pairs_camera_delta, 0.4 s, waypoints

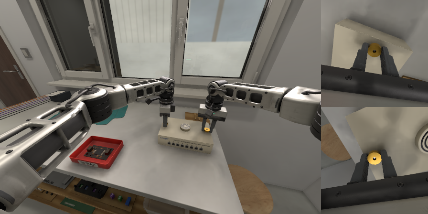R 229 108 527, 0 88 48, -94 -17 31, 26. L 25 83 571, 0 88 47, 11 -47 88, 26. Base. Camera 428, 0 -88 -48

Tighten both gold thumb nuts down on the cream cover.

R: position x=+1 y=+0 z=+0 rotation rx=+0.0 ry=+49.8 rz=+27.0 grip=-8 | L: position x=+0 y=+0 z=+0 rotation rx=+0.1 ry=+49.8 rz=+26.4 grip=-9 | base forward=+0 left=+0 turn_left=+0.0
